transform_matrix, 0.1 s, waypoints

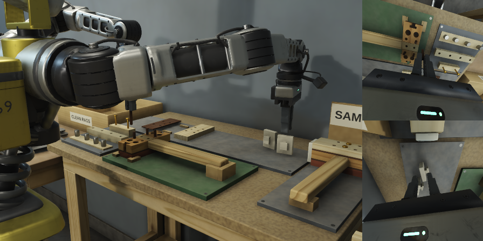R 599 -311 949, 0 0 -100, -98 -21 0, 25. L 337 45 1003, 0 1 -100, 0 100 1, 6. Base. Camera -303 -725 1220, 72 65 -26, 67 -75 -1
right matrix: 0.215 -0.977 0.002 0.599 -0.977 -0.215 -0.003 -0.311 0.004 -0.001 -1.000 0.949; gripper: 0.025
left matrix: -1.000 -0.002 0.001 0.337 -0.002 1.000 0.005 0.045 -0.001 0.005 -1.000 1.003; gripper: 0.006
base: 0.000 0.000 0.000

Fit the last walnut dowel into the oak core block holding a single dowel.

right matrix: 0.220 -0.975 0.004 0.599 -0.975 -0.220 -0.005 -0.310 0.006 -0.003 -1.000 0.949
left matrix: -1.000 -0.002 0.001 0.328 -0.002 1.000 -0.007 -0.013 -0.001 -0.007 -1.000 0.985; gripper: 0.000
